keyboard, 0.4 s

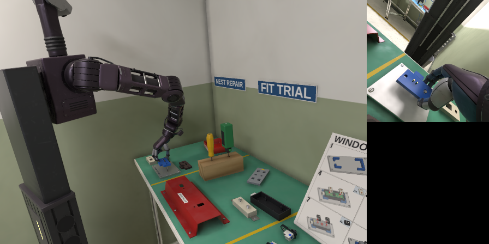R -160 496 1096, 1 100 -4, -92 0 -40, 31, tips 12 15 105, 20 59 106, 5 58 105, -8 36 47, -18 35 43. Base. Camera 549, -3 28 96, 99 11 0

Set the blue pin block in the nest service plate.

> f10 x15
